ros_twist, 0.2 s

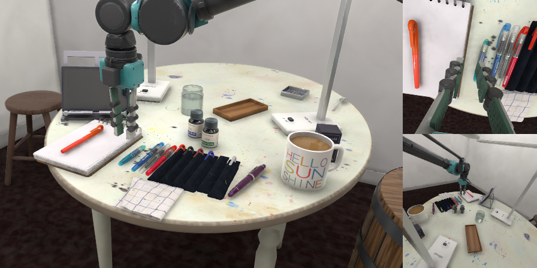R 227 761 66, 1 0 -100, -27 -96 -1, 22. Camera -484 475 432, 89 13 -44, 17 -98 5

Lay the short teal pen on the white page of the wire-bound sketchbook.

twist: {linear: {x: -0.052, y: -0.072, z: -0.031}, angular: {x: 0.01, y: 0.03, z: -0.02}}
gripper: {position: 0.022}
